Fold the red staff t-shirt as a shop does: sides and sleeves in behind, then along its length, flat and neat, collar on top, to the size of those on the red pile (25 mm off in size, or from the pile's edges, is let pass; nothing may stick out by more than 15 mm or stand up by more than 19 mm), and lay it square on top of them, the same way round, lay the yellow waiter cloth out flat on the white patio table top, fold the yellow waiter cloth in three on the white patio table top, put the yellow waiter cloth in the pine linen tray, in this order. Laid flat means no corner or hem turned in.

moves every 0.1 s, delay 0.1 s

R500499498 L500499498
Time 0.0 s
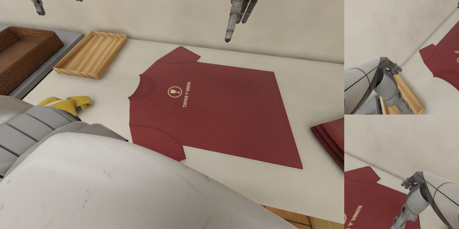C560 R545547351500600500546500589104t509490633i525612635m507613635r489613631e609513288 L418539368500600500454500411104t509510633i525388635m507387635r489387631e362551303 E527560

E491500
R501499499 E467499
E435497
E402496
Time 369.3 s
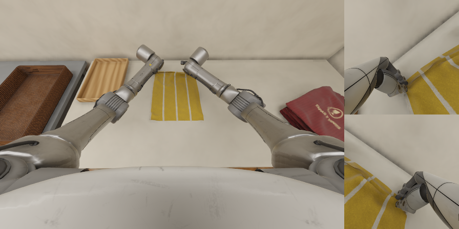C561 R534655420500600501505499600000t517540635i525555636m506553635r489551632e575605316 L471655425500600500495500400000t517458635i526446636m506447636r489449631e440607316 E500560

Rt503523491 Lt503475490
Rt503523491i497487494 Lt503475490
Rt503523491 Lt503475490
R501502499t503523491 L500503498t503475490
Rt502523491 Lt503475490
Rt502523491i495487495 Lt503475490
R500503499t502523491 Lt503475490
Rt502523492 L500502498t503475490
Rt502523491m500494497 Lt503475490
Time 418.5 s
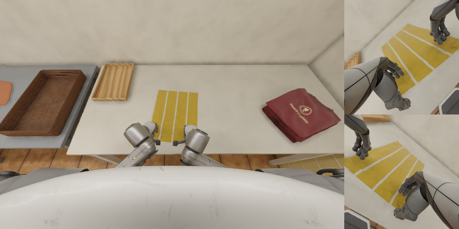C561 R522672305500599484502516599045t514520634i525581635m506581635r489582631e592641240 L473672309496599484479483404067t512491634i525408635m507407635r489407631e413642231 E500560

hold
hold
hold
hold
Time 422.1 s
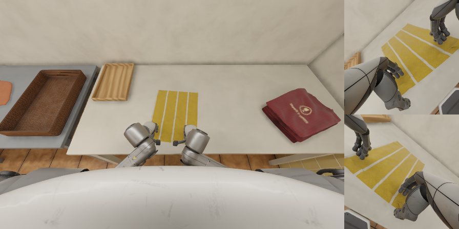C561 R522672305500599484502516599045t514520634i525581635m506581635r489582631e592641240 L473672309496599484479483404067t512491634i525408635m507407635r489407631e413642231 E500560

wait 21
R500500498 L500500499
R500502498 L501502499
R499504498 L501504498
R499505497499500500500 L502506497
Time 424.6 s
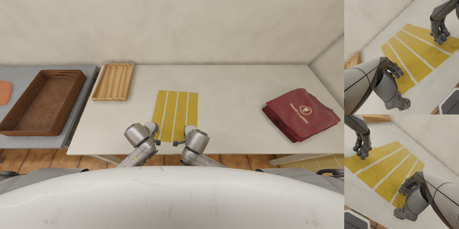C561 R521673305500599484502516599045t514520634i525581635m506581635r489582631e592641239 L474673309496599484479483404067t512491634i525408635m507407635r489407631e413642231 E500560

R498507496 L502507497e498500499
R498508496500499500500 L502508498500499500500
R498508497500499500500 L502508498
R499508497 L502508497
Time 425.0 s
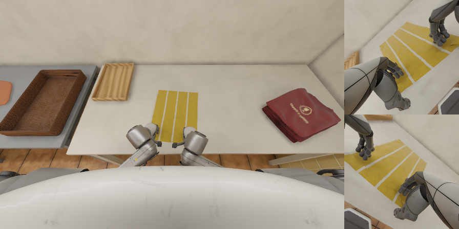C561 R521677303500599483501517599045t514520634i525581635m506581635r489582631e592641238 L474676308496599483480483404067t512491634i525408635m507407635r489407631e413642230 E500560

R499507496 L502507498
R498506496 L502506498
R498504497499499500500 L501505498
R499502498 L501503499
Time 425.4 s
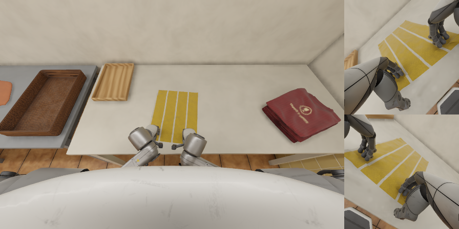C561 R520679302500598482501518598045t514520634i525581635m506581635r489582631e591641237 L475679308496599483480483403067t512491634i525408635m507407635r489407631e413642228 E500560

hold
hold
hold
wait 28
R500501500501501501500 L501499493500494500500
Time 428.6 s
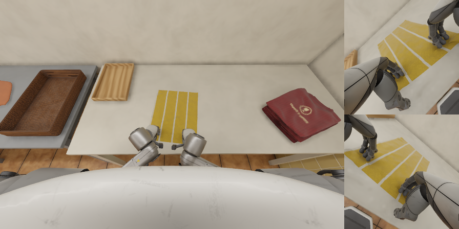C561 R520680302500598482501518598045t514520634i525581635m506581635r489582631e592641237 L475680308497599483480483403067t512491634i525408635m507407635r489407631e414642228 E500560

R500502500501502501500 L502499489499490500500
R500502499 L502500491500493500500
R500501500 L501501496
L500502499
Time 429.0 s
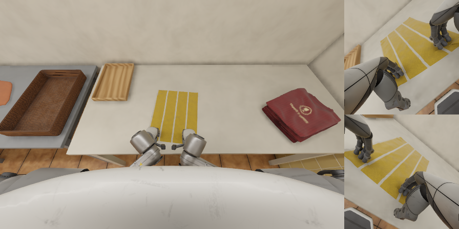C561 R520681303499599483502517598045t514520634i525581635m506581635r489582631e591641237 L476680305498599483490483402067t512491634i525408635m507407635r489407631e417642224 E500560

R499500500
hold
hold
hold
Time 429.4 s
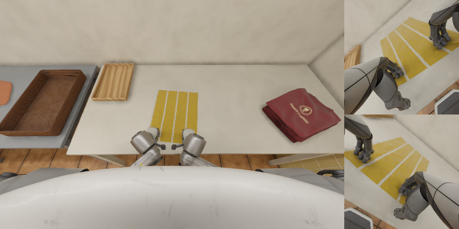C561 R520681303499598483502517598045t514520634i525581635m506581635r489582631e591641237 L476680305498599483489483402067t512491634i525408635m507407635r489407631e417642224 E500560

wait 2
R500500499 L500500499
R500501499 L500501499
R500501499
R500501499 L500501499
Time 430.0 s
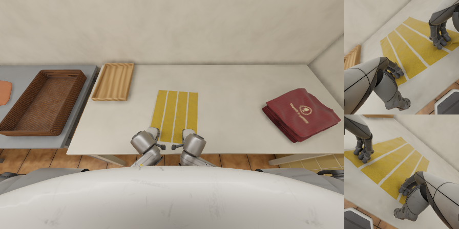C561 R520681303499598483502517598045t514520634i525581635m506581635r489582631e591641237 L476681305498599483489483402067t512491634i525408635m507407635r489407631e417642224 E500560

R500502499 L500502498
R500502498
hold
Rm500501500
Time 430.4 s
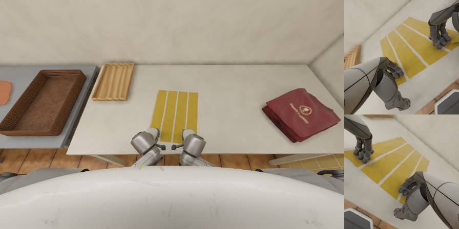C561 R520682303499599483502517599045t514520634i525581635m506581635r489582631e591641236 L476681305498599483489483402067t512491634i525407635m507407635r489407631e417642223 E500560

L499501499499500500500
Lm499501500
L500501499
Ri501500501
Rm500501501
hold
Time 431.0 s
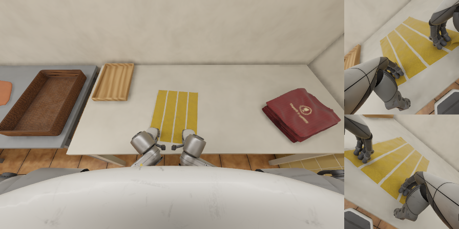C561 R520682303499599484502516599045t513520634i525580636m506581635r489582631e591641236 L476681305499599483489483402067t512491634i525408635m506407635r489407631e417642224 E500560

R500502499
hold
R500502498i500501500 L499501498i500499500
R500502496 L499501496m500500501
R500502494 L499501495
R499501494m500501500 L500501495
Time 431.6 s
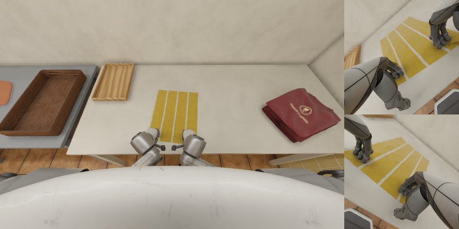C561 R520682302499599484502516599045t513520634i525581636m506581636r489582631e591641235 L476681304499599483489483402067t512491634i525407635m506407635r489407631e417642223 E500560

R499501493 L500501494i500501500
R499501493 L500500493
R500501493 L499500492
R500501493i500500499 L499501493m501501500
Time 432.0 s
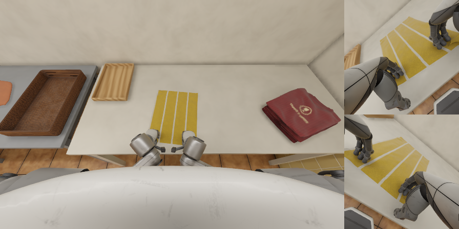C561 R520681300499599483502517599046t513520634i525582636m506582635r489582631e591641234 L476681301498599483489483402067t512491634i525407635m506407636r489407631e417642221 E500560

R499501492 L499500493
R499501492 L499500493
R499501493 L500500494
R500501494 L500500494
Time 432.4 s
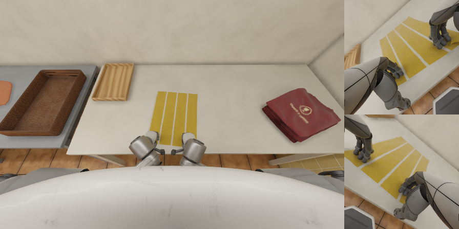C561 R519682297499599483502517599046t513520634i525582635m506582635r489582631e591641232 L475681299498598483489483402067t512491634i525407635m507408636r489407631e416641218 E500560

R500501496i500500501
Rm500500501 Lm499500500
L500501499
Rm500499500
Lm500499500
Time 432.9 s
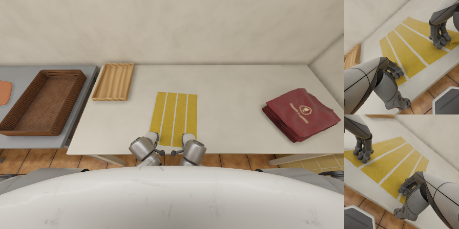C561 R519682297499599483502517599045t513520634i525581635m506581635r489582631e591641231 L475681298498598483489483402067t512491634i525407635m506407635r489407631e416641218 E500560

Ri500499500
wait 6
Rm500501500
hold
hold
Ri500500499 Lm499499500
hold
hold
Ri500501500 Lm500499500
hold
Ri500500501
hold
hold
hold
Li500500501m501499501
hold
Ri500501500m500500501
hold
Li501500500m500499500
hold
Li501500499
R500501498 L500501498i500500499
R500502496 L500501496
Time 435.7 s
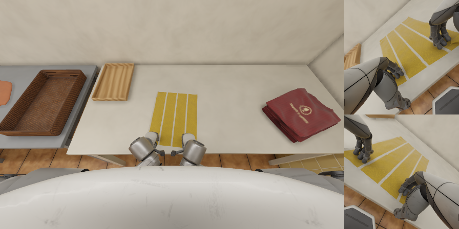C561 R519682297499599483502517599045t513520634i525581635m506581636r489582631e592641231 L475681298499599483490483402067t512491634i525408636m507407635r489407631e416641217 E500560

R500502494 L500500494
R500501493 L500500491500499500500
R499501492500499500500 L499500490m499500500
R499501491 L499500489499499500500m499501500
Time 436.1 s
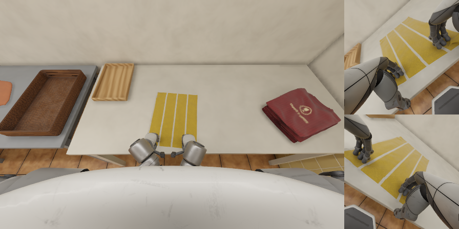C561 R519682295499599483502517599045t513520634i525582635m506581636r489582631e592640229 L475681296499599483490483402068t512491634i525408635m507406635r489407631e416640214 E500560

R500501491499499500500m501500500 L499500489499499500500
R500501491499499500500 L500499489500499500500
R500500490 L500499488500499500500m500501500
R499500489500499500500 L500500487500499500500
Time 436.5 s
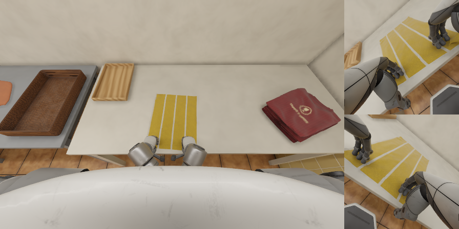C561 R519681291499599483500517599045t513520634i525582635m507581635r489582631e592640227 L475681291499598483492483402067t512491634i525408635m506407635r489407631e416639209 E500560

R499501490m499501500 L499500487500499500500
R500501491499499500500i500499501 L499501488500499500500
R500501491499499500500 L500501489500499500500
R500502491500499500500i500499500 L500501489m501500500
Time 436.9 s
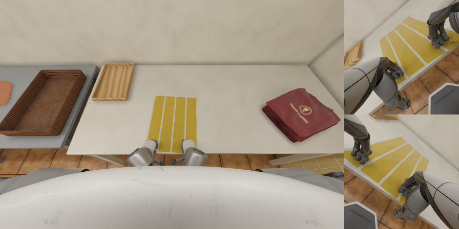C561 R519681288500599483499517599046t513520634i525582636m506582635r489582631e593639224 L475681286499599483493483402067t512491634i525408635m506407635r489407631e416637204 E500560

R500502492500499500500 L500501490499499500500
R500501493499499500500 L500501492
R500500494m500499500 L500500493500499500500
L500500495
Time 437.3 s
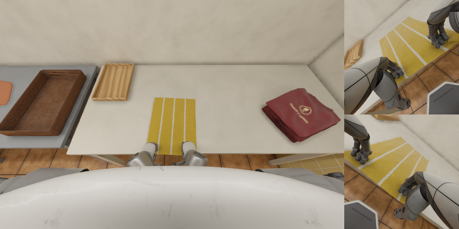C561 R519682285500599484498516599045t513520634i525581636m506582635r489582631e594639222 L475681283499599483494483402067t512491634i525407635m507407635r489407631e416636201 E500560

hold
hold
Li499500500
Li499500500
Li499500501
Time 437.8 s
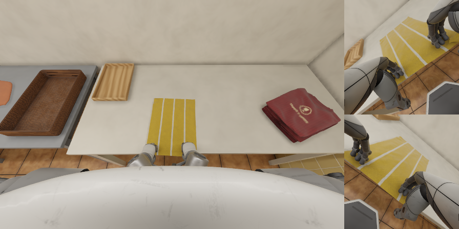C561 R519681284500599483498517599045t513520634i525581636m506581635r489582631e594639222 L475681282499599483495483402067t512491634i524407636m507407635r489407631e416635200 E500560

hold
Lm499501501
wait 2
Lm500500499
Li501499499
hold
R500499499 L499499500
R500497500 L500496500
R500492501 L500492501
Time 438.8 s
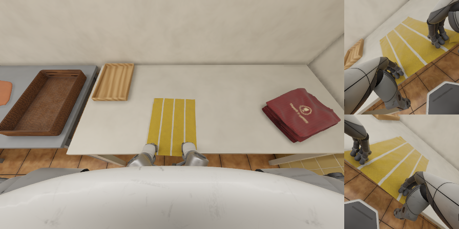C561 R519681284500599483498517599045t513520634i525581636m506581635r489582631e594639222 L475681282499599483495483402067t512491634i525407635m506408635r489407631e416635200 E500560

R500488502 L500489502
R500488506 L500488506i500501500
R501489511 L499489511
R502492514 L498493514
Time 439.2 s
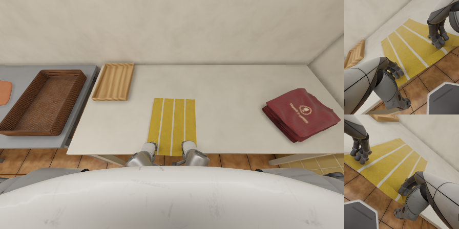C561 R519677286499599483498517599045t513520634i525581636m506581635r489582631e592640225 L475676284500599483495483402067t512491634i525407635m506408635r489407631e417637203 E500560

R504496516 L498496516
R504497517e503500516 L498497517
R504498517 L497498517
R504500517 L497500517
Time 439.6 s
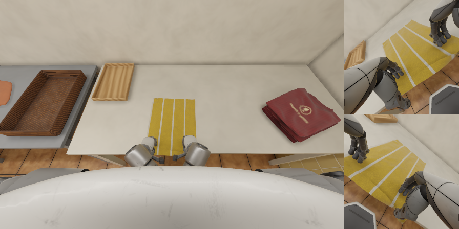C561 R520675293500599483498517598045t513520634i525581636m506581635r489582631e593640230 L474674291500598483495483402067t512491634i525408635m506408635r489407631e418639210 E500560

R504502516 L497502516
R503505515 L498504515e497504516
R503507514 L498507514
R502509510 L498509510
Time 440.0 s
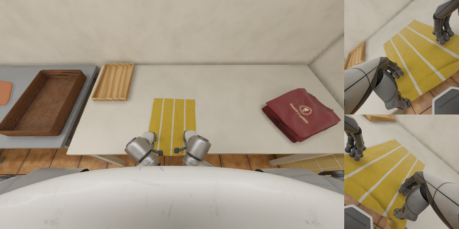C561 R522677300500598483498517598045t513520634i525581636m506581635r489582631e593640235 L473676298499598482495482402067t512491634i525408635m506408635r489407631e418641216 E500560

R501510506 L499510506
R500508502 L500508502
R500505500 L500505500
R500502499 L500502499
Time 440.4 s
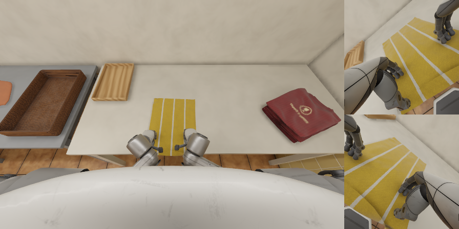C561 R522681303500598483498517598045t513520634i525581636m506581635r489582631e593640235 L472680301499598482495482402067t512491634i525408635m506408635r489407631e417641217 E500560

L500501499
hold
hold
hold
